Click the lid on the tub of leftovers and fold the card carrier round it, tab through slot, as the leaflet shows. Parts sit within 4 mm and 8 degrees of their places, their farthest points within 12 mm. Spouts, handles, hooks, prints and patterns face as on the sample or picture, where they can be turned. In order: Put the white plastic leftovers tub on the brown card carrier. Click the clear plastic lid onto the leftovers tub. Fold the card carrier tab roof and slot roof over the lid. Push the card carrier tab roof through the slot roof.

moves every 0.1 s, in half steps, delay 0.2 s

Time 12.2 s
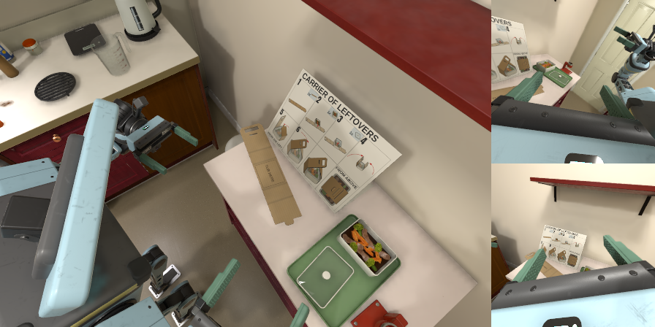C561 R502601255557506582579468448110e492660169 L452637331584511446450477417110e372695386

hold
B505499498
B516495494
B532490489
B545486485
B551484482
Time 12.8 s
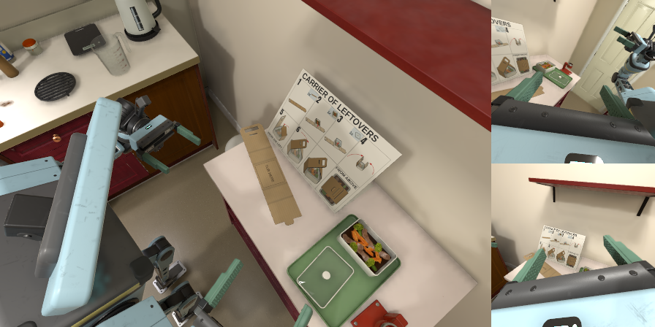C561 R507601255558506581578467446110e497660170 L458636333583511445448478417110e380695390

B551484482
B544486484
B533489488
B517494494
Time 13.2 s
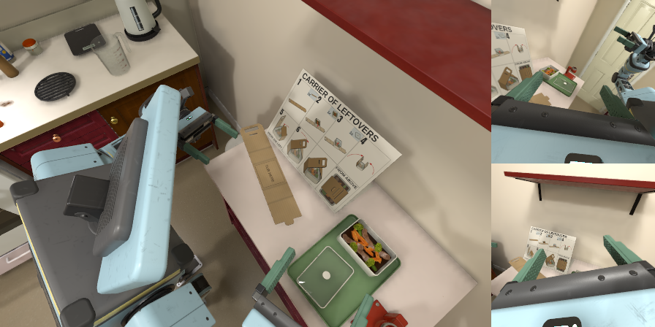C561 R528601259562507578575468443110e512660173 L483637339580511441444477420110e407695399

hold
hold
hold
hold
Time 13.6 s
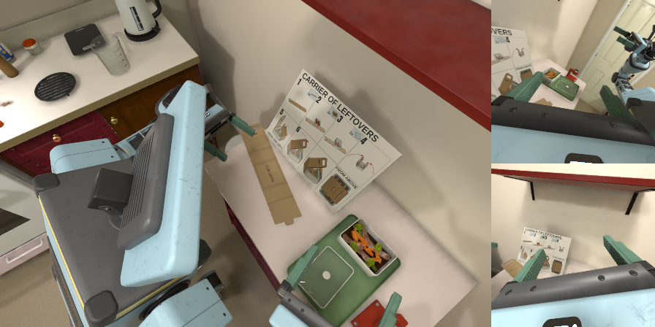C561 R532601259563506577575468442110e515660174 L488636339579511440443478421110e413695400

hold
hold
hold
E503501
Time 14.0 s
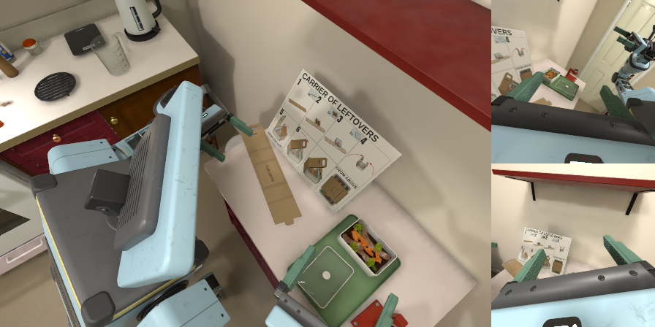C561 R532601259563506577575468442110e515660173 L488637339579511440443477421110e412695400

E521505
E551512
E582519
E600523
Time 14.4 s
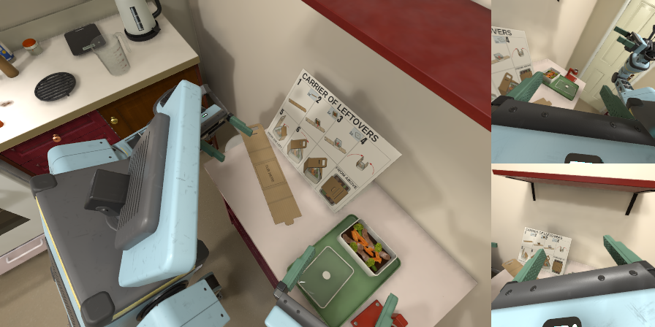C561 R532601259563506577575468442110e515660174 L488637339579511440443477421110e412695400

E599523
E576518
hold
hold
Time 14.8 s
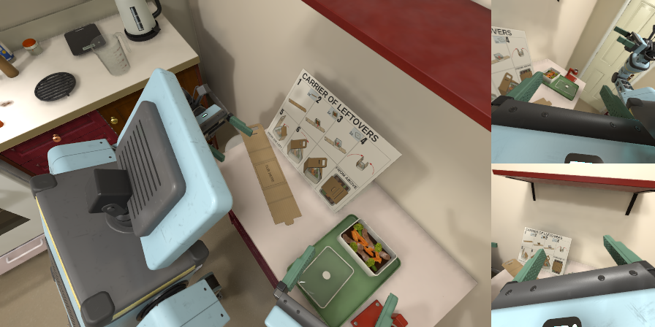C561 R532601259563506577575468442110e515660174 L488637339579511440443477421110e412695400

hold
hold
hold
hold
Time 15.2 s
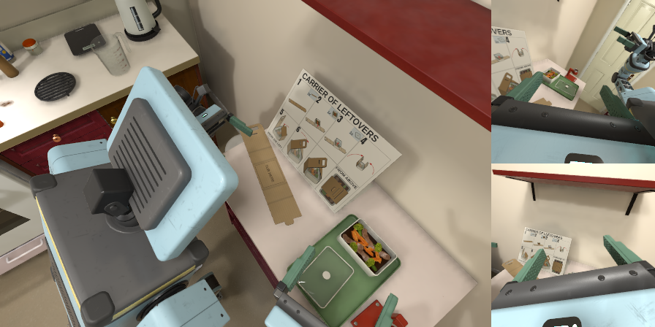C561 R532601259563506577575468442110e515660174 L488637339579511440443477421110e412695400

hold
R505510503497498501500 L502502504503502502500
R512522508493494503500 L505506511508502503500
R522540515488488504500 L511510519515504506500
R530554520482484505500 L517514528523506508500
R539570524477480506500 L520518538528510512500
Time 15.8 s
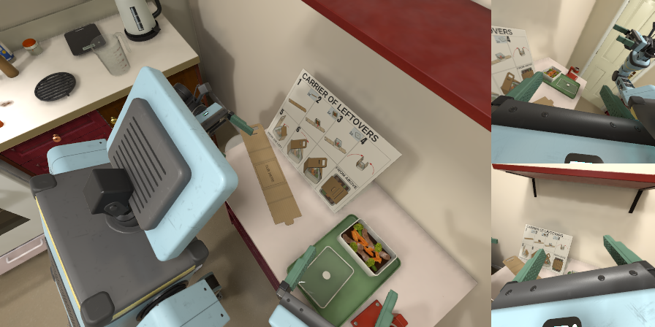C561 R534604260561510579577467445110e516661174 L488637340578515440443480421110e412694401

R544580527473478508500 L519522544530510513500
R546584529473478508500 L518522548533510512500
R547582527473478508500 L517524550533512512500
R548582525473476508500 L516524552533512512500
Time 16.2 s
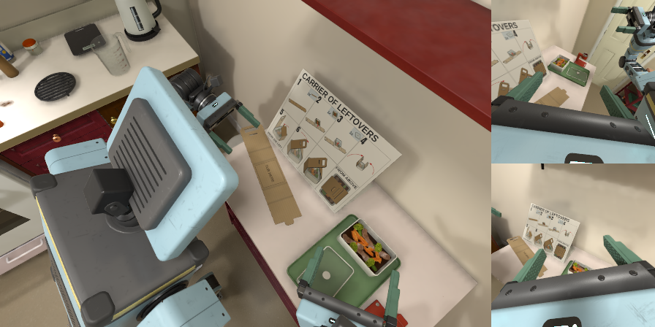C561 R542620265547527584585463464110e519670178 L492641349572534439438491422110e413687404

R548582525473476508500 L515526553534510514500
R548580525473478508500 L512526557534510514500
R545578526473478508500e483430472 L510528557533510512500
R538564519478480507500 L508526549527508511500
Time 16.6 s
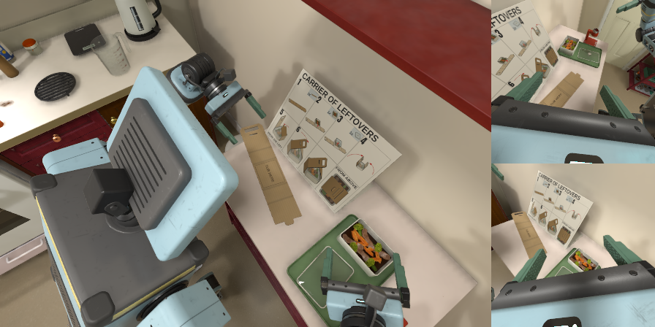C561 R553638271530546583592463487110e519672179 L496647360562555445432504427110e414677405

R533550508484486506500e454364464 L505520539522506507500
R530538506485490504500e476392496 L503518536520506506500
R532546514483486503500e500414522 L505520539520506506500
R537552517482484505500 L505524547522506510500
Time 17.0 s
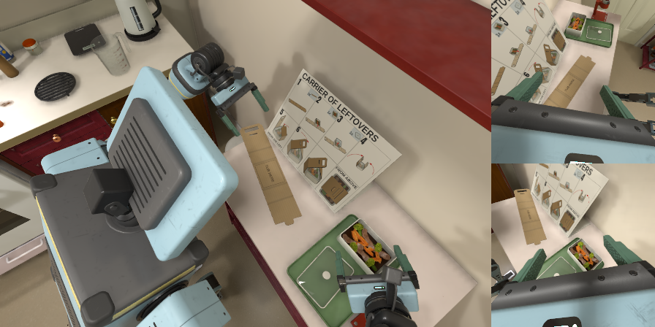C561 R561651274517560578594467505110e513651172 L497652370555569453426512433110e415671406

R539558517481484507500 L501528552525508510500
R542564516477482506500 L499534559529510510500
R546570517474478507500 L497540568531510511500e486466510
R551576518473476508500 L495546576533510512500
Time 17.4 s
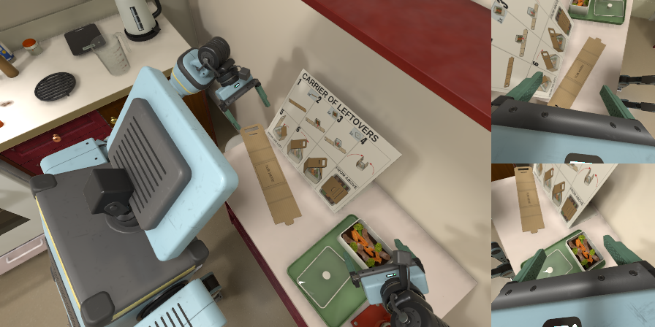C561 R570664279503573569594474523110e517631184 L497658382546582464421519442110e415666407

R551578517473478508500 L491550578533510512500e482478509
R551578518473478508500 L485558579534510514500e476482510
R548576515473478508500 L481564581534510514500e473490511
R541572511474478507500 L478574579533510512500
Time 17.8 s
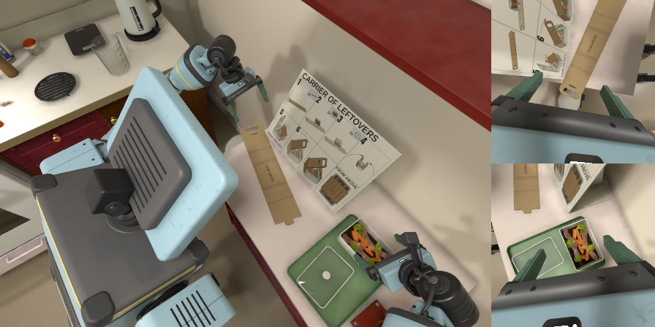C561 R581680283488585552589486544110e528626206 L495669398535592483414524454110e411661409

R533566508478482504500 L475584573529510510500
R521550502483488503500 L477584555525510510500
R507532497489492502500 L481578538520508509500
R501516496 L489560519515504506500
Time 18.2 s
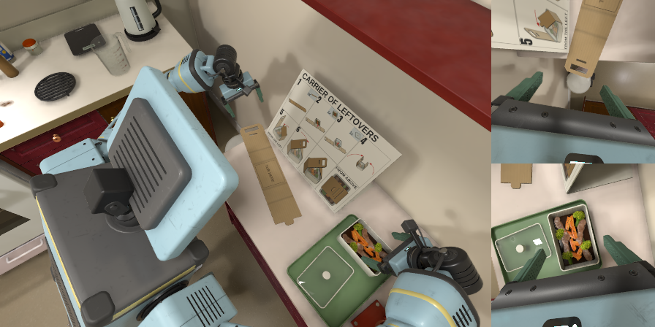C561 R587693285478591536583498556110e535630222 L491684412527596499410525465110e406663411

L494540508508502503500
R501502498500500500500 L499520502
L500508500502500501500
R500500500 L500500500
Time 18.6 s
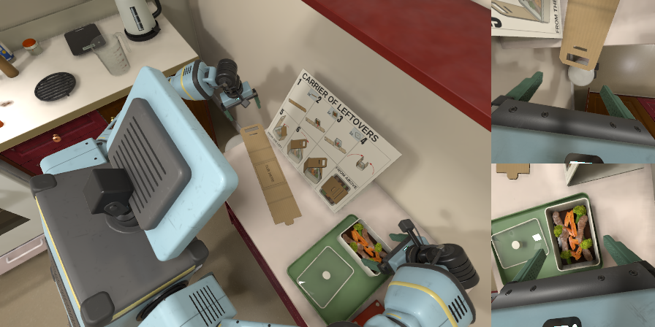C561 R588696285477592533581500558110e536633226 L489696416524597507408525470110e403668411

hold
hold
hold
R498508503
R494516506
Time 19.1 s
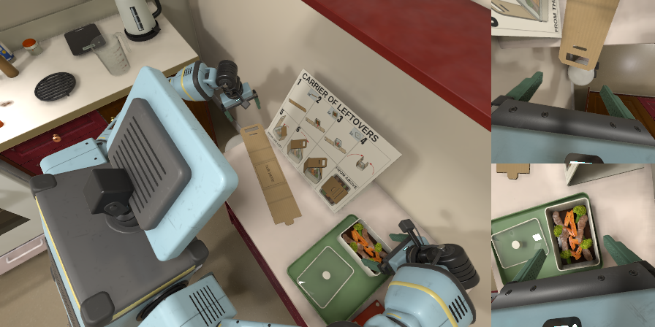C561 R588696285476592533581500558110e536633226 L489696416523597508408525470110e403668411

R492526509
R489530512
R491534513
R492532512
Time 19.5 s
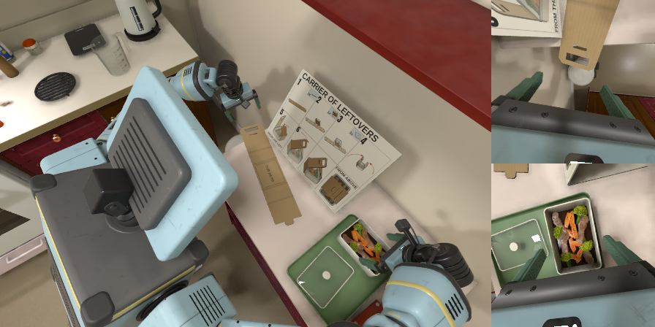C561 R586700286476592533581500558110e536634227 L489696416523597508408525470110e403668411

R492532512
R492530512
R493526510
R496518507
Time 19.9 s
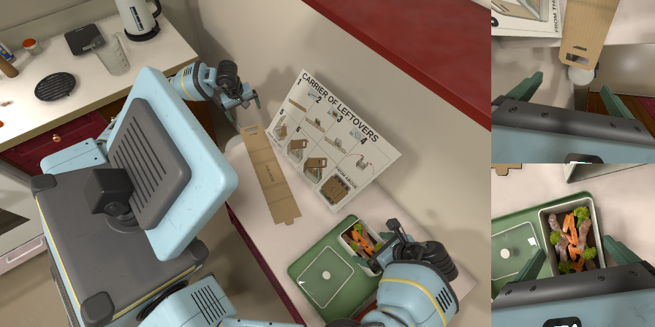C561 R585706288476592533581500558110e537636227 L489696416523597508408525470110e403668411

R496510502
hold
R500500500
hold
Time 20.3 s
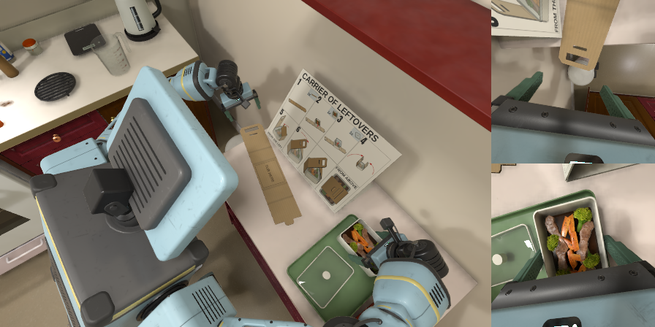C561 R584710290476591533581500558110e537637228 L489696416523597508408525470110e403668411

R500500500500500500495
R500500500
R500500500500500500495
hold
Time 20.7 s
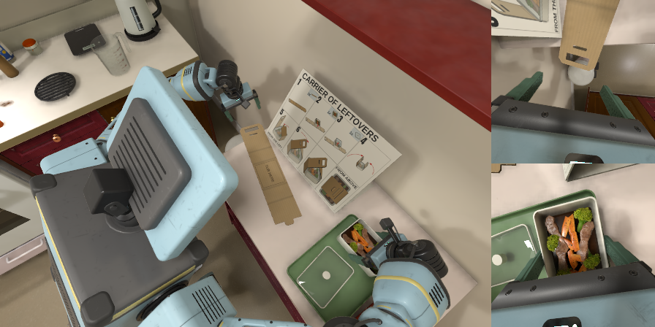C561 R584710290476591533581500558105e537637228 L489696416523597508408525470110e403668411

R500500500500500500495
hold
R500498500
R500492500
R500482500
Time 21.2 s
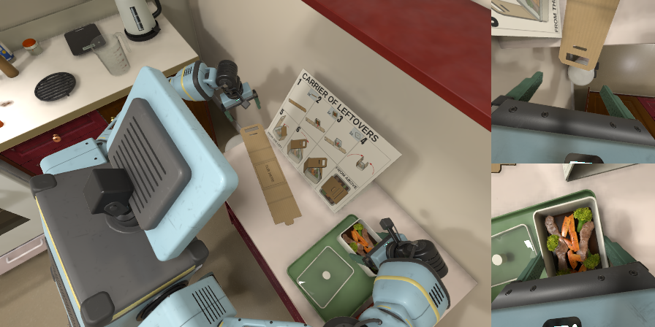C561 R584710290476591533581500558100e537637228 L489696416523597508408525470110e403668411

R499464502500502500500
R499452502500508500500
R494450506500518500500
R487458508500528500500
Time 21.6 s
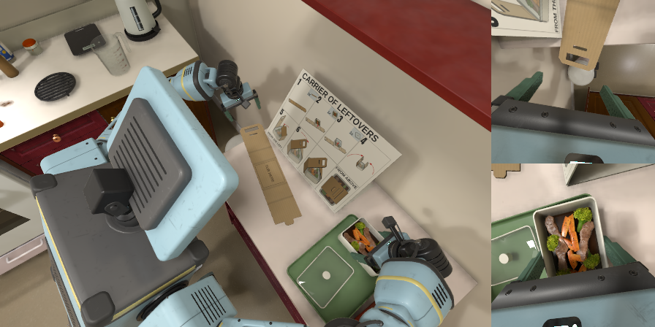C561 R584704290477592533583500556100e536634227 L489696416523597508408525470110e403668411

R478466512500534500500
R471472514500536500500
R467476516500536500500
R466482518500534500500
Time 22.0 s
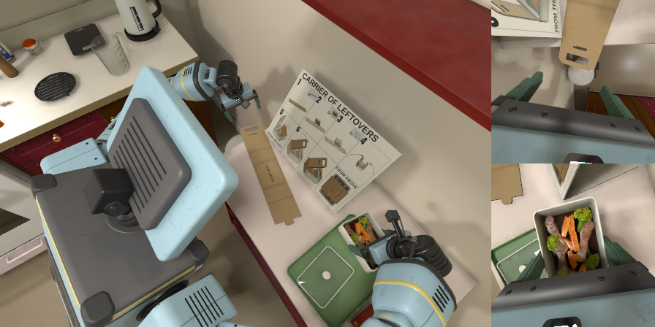C561 R579696293486592538594500535100e532625221 L489696416523597508408525470110e403668411

R465486520500534500500
R463490519500536500500e476466489
R462492518500536500500e479472488
R462494518500534500500e481474492
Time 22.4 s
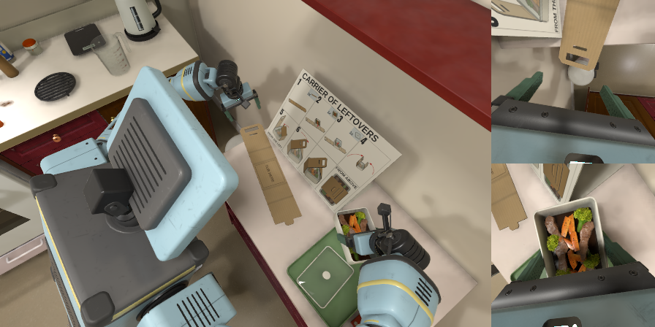C561 R573694296495592540599500512100e528619219 L489696416523597508408525470110e403668411

R463494519500534500500e481472499
R464498517500534500500e480470508
R463498516500536500500e477466516
R462498518500536500500e475462522
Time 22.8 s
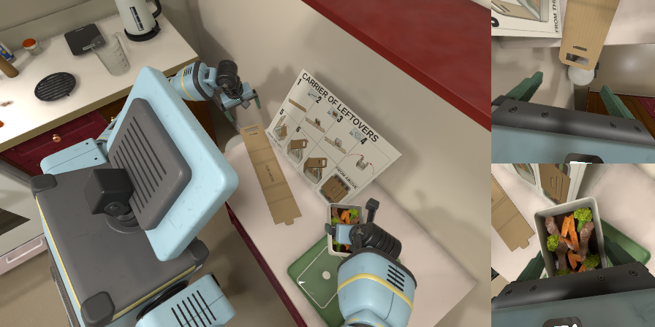C561 R564693300507592539599500483100e523611219 L489696416523597508408525470110e403668412

R462500518500536500500e473462530
R463504516500536500500e475468529
R461506515500534500500e487482520
R463504516500534500500e498494511
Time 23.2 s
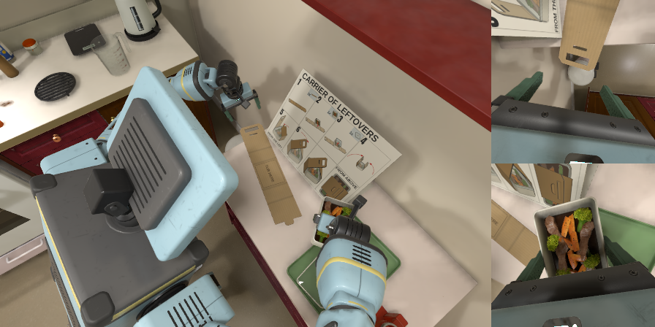C561 R556694304518592536591499458100e518603225 L489696416523597508408525470110e403668412

R462506513500536500500e506504509
R463508516502538501500e510510509
R463508516502536501500e514516515
R464512514500536500500e518520520
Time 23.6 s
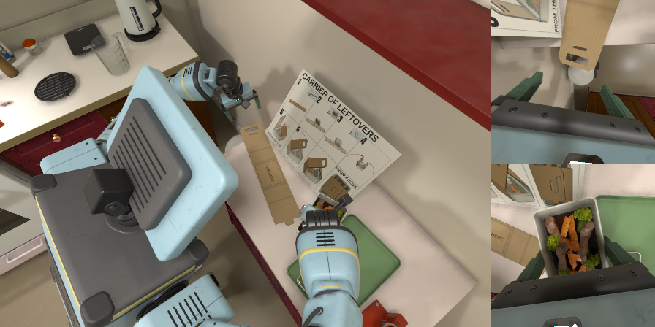C561 R548695307526591531577499436100e518603227 L489696416523597508408525470110e403668411

R464512514500536500500e520522523
R464514514502536501500e524528526
R465518513502536501500e527534528
R469522510500534500500e530540530
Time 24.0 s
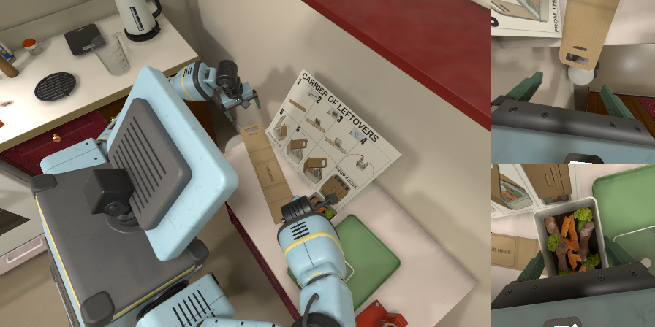C561 R541698310533591524560499420100e521606231 L489696416523597508408525470110e403668411

R474524509500532500500e529544532
R481524507500528500500e525542527
R491520503500520500500e519532518
R496512499501512498500e510518509
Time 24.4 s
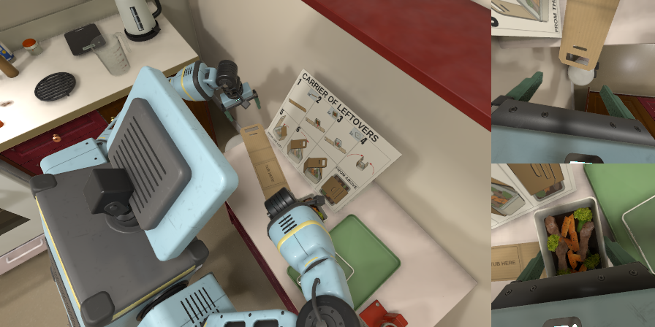C561 R534704313538592514536500407100e528617238 L489696416523597508408525470110e403668412

R498504499e505510503
Re502504501
R500498500
hold
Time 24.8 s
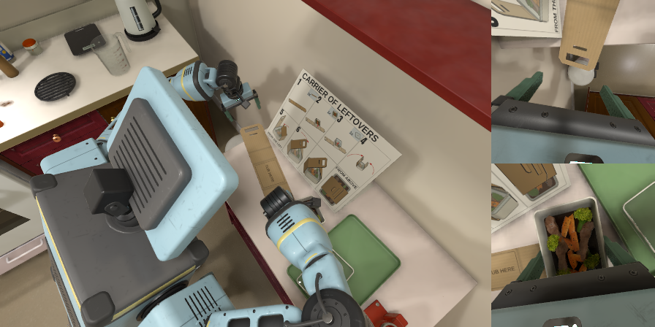C561 R534705313539591513531500405100e530619240 L489696416523597508408525470110e403668412

hold
B500503500
B501508500
B502514500
B504519500
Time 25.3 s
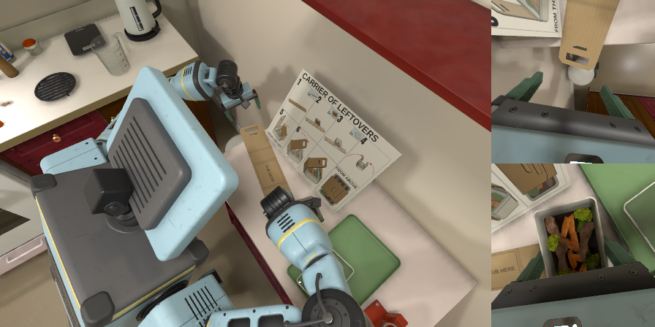C561 R533706313539591513531500405100e529619241 L489696417523597508408525470110e402668413

B505524500
B505528500
B506532500
B506534500
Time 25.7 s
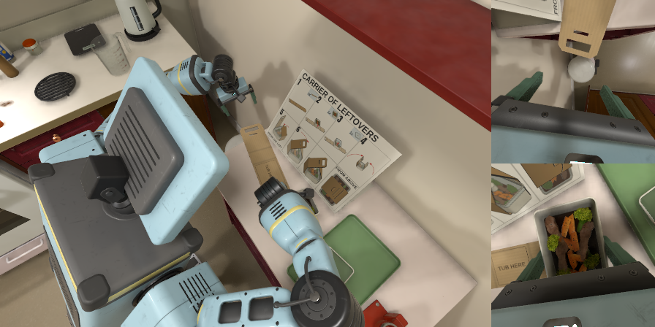C561 R529706321539591513531500405100e526619247 L485696425523597508408525470110e399668419

B507536500
B507536500
B507536499
B506535499
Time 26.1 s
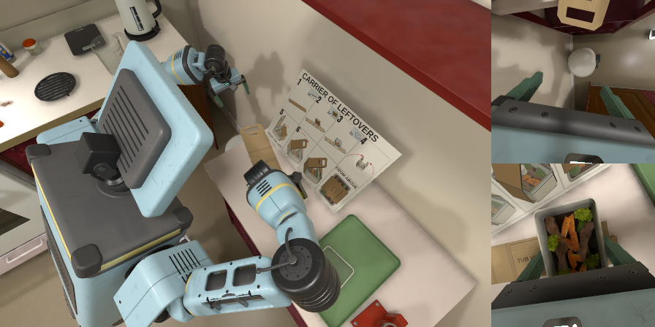C561 R522705334539591513531500405100e519619260 L477696438523597508408525470110e392668431

B506533500
B506530500
B505527500
B504523500
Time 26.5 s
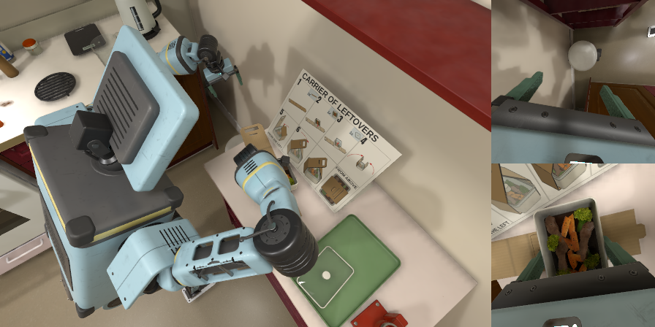C561 R514705349539591512531500405100e510619276 L469696453523597508408525470110e383668448

B503517500
B502512500
B501506500
hold
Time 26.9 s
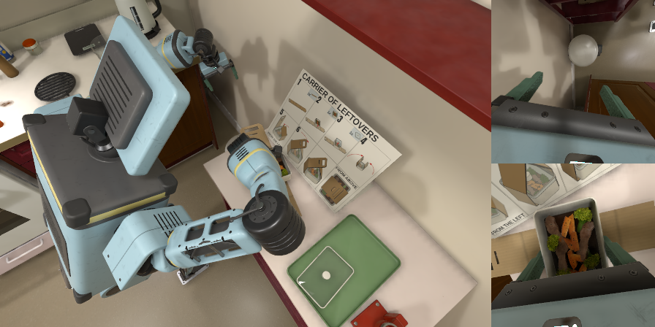C561 R510705356539591512531500405100e507619282 L466696460524597508408525470110e380668454

hold
R503502502
R507506507e509516501
R511510512e514528504
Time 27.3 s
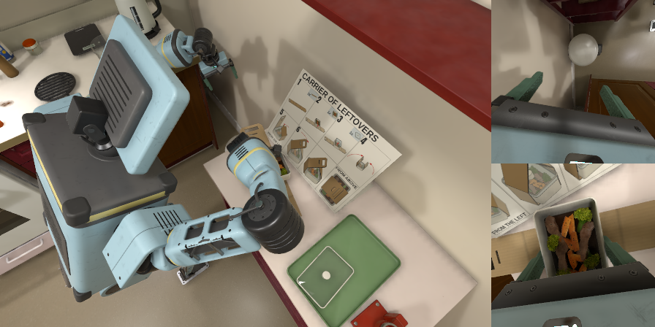C561 R510706356539591513531500405100e506619283 L465696460523597508408525470110e379668455

R515514513e513530509
R512514511e511524505
R506512506e511522502
R502508501e508518498
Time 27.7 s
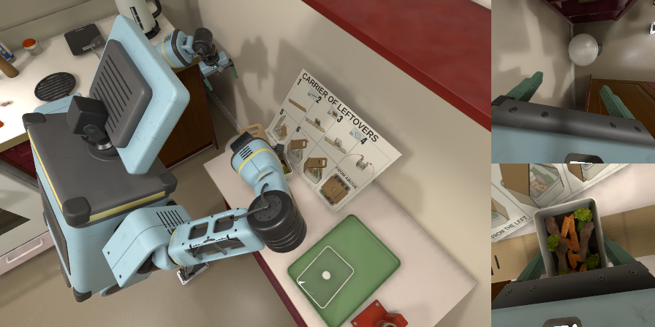C561 R513708359539591512531500405100e508624284 L465696460523597508408525470110e379668455

R500506500500500500510e508516496
Re504510498
R500502500
hold
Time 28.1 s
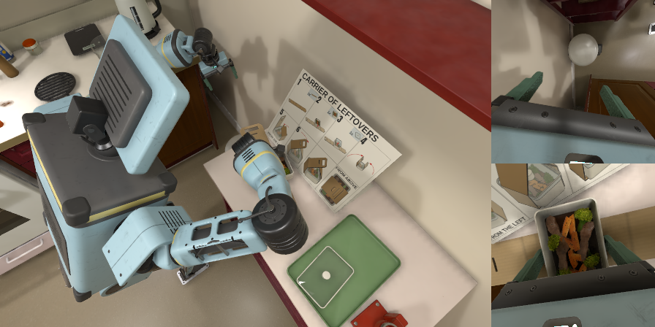C561 R513710359539591513531500405110e510628284 L465696460523597508408525470110e379668455

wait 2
R500492500e502504497
R500480500e504508491
R500462500e505510482
R501450496500500500460e507514471
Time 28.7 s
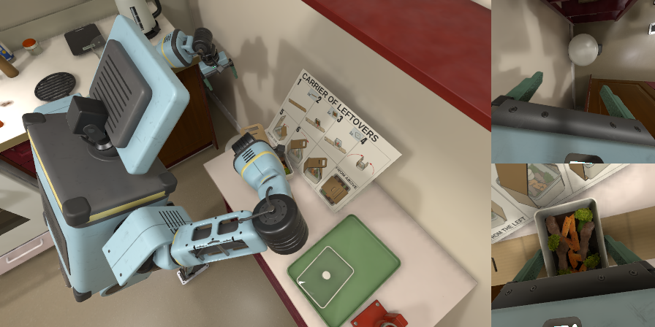C561 R513710359539591512531500405110e511629284 L465696460523597508408525470110e379668455

R510438471500496500460e501504448
R522436442500490500460e495496415
R530446419500488500462e490502390
R535466405500486500500e485520379
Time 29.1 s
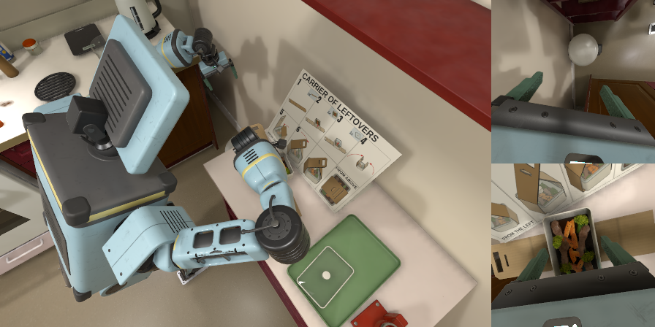C561 R515698355539591513533500406086e511630272 L465696460523597508408525470110e379668455

R538480400500486500500e478534375
R539488399500488500500e472548377
R539492399500488500500
R539496399499488502500
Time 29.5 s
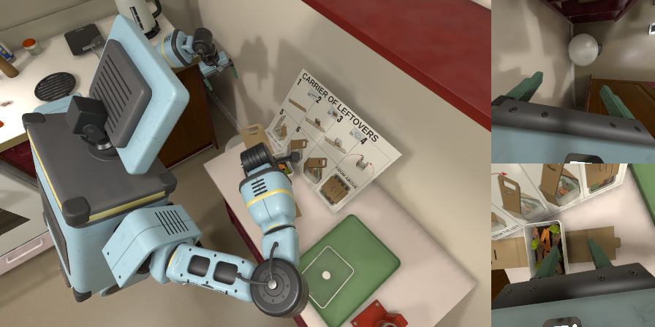C561 R522690335537591518542500409055e507637245 L465696460523597508408525470110e379668455

R539500399499486502500
R539502399500486500500
R540504397498488499500
R539508396498488499500
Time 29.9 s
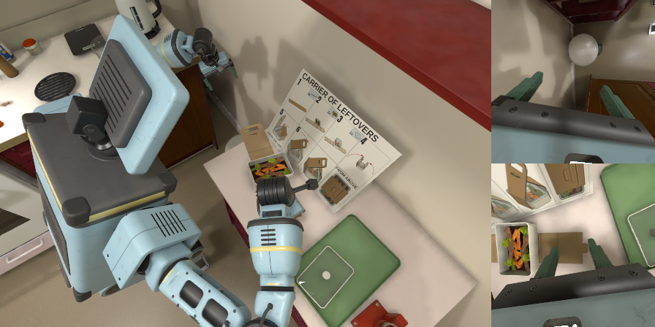C561 R531690313535591521551501414055e496652223 L465696460523597508408525470110e379668455

R539512399500488500500
R539516399500488500500
R539520399498486499500e449556468
R536526404498486499500e453542473
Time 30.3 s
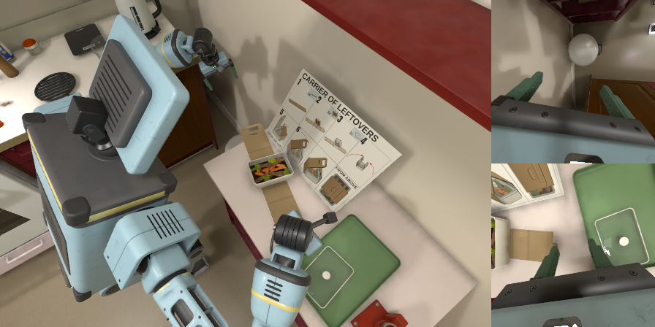C561 R540692290533591524558501419055e484668212 L465696460523597508408525470110e379668455

R533532416500488500500
R527536431500490500500
R517532456498494499500
R507528478498496499500
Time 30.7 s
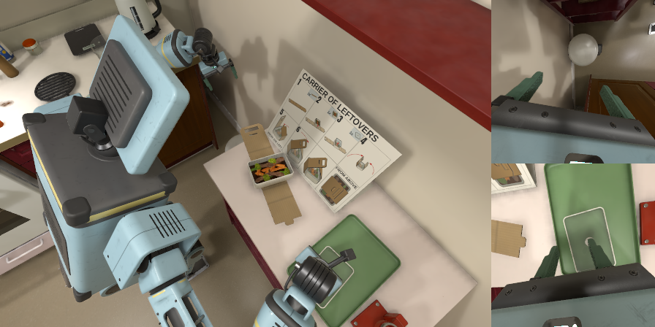C561 R547698271531591528566501425055e476677207 L465696460523597508408525470110e379668455

hold
R501504498
hold
hold
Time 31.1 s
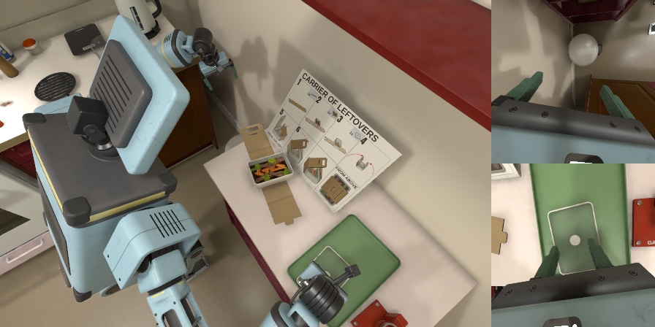C561 R549702266530591528568500427055e474678207 L465696460523597508408525470110e379668455

R499500502
hold
R502504501
R506512502
R511524505500502500500
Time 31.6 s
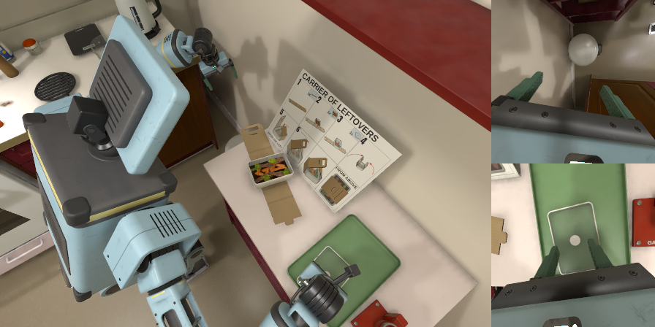C561 R549703266530591528568500426055e474678207 L465696460523597508408525470110e379668455

R513532509
R513532509
R510526507
R507516504
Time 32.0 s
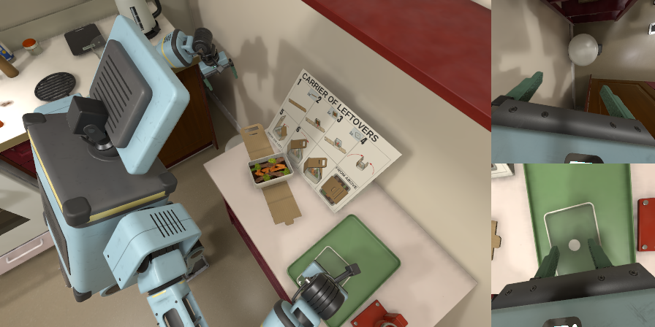C561 R551709268530591527567500426055e475678207 L465696460523597508408525470110e379668455

hold
hold
hold
R500500500500500500460
R500500500500500500460
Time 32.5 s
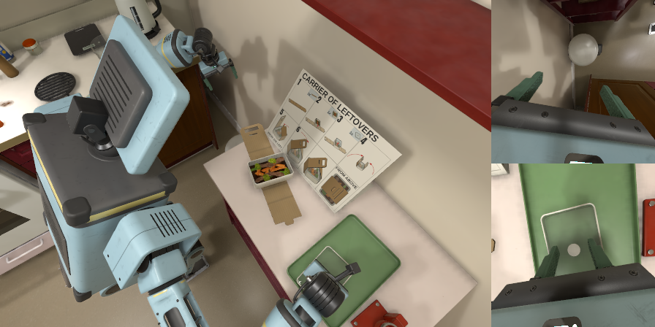C561 R552711268531591527567500426055e475677207 L465696460523597508408525470110e379668455

R500500500500500500460
R500500500500500500466
hold
hold
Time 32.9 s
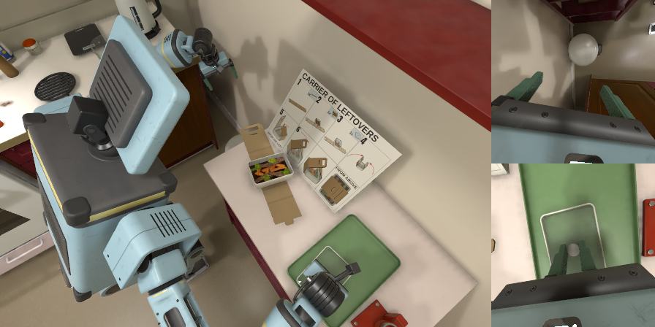C561 R552711268531591527567500426022e475677207 L465696460523597508408525470110e379668455

R500496500
R500488500
R499472504
R495454511500502500500
R486448532499506502500
